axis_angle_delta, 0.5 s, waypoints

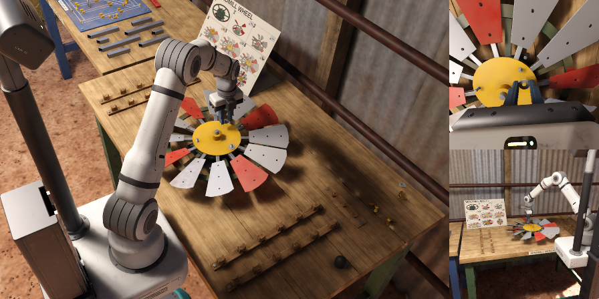R 539 327 119, 0 -1 -100, 100 -4 0, 22. Base. Camera -79 -660 1202, 36 58 -73, 86 -51 2

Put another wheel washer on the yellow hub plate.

position: -0.6 2.5 -1.4; rotation: 0.76 -0.09 0.64 0.8; gripper: 0.0
base: 0.0 0.0 0.0
